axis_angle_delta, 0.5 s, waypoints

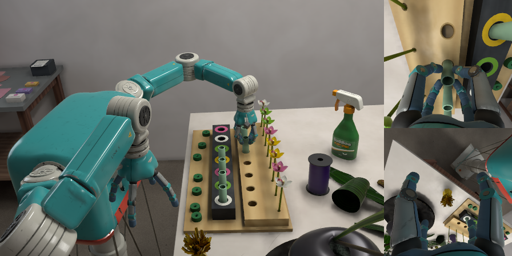R 271 -261 310, 0 0 -100, 0 100 0, 126, tips 0 -73 123, 72 0 123, 0 72 123, -72 0 123. L 438 386 95, 0 -1 -100, -59 -81 1, 29, tips 0 20 123, 22 0 123, 0 -22 123, -21 0 123. Base. Camera 562 -931 869, -21 85 -47, 98 20 -7

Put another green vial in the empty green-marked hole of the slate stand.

right position: 0.0 0.0 0.0
left position: -0.1 0.0 2.2; rotation: 0.08 -0.99 0.12 0.1; gripper: 0.7; thumb: 0.0 -0.6 0.0; index: -0.5 0.0 0.1; middle: 0.0 0.6 0.0; ring: 0.7 0.0 0.0
base: 0.0 0.0 0.0
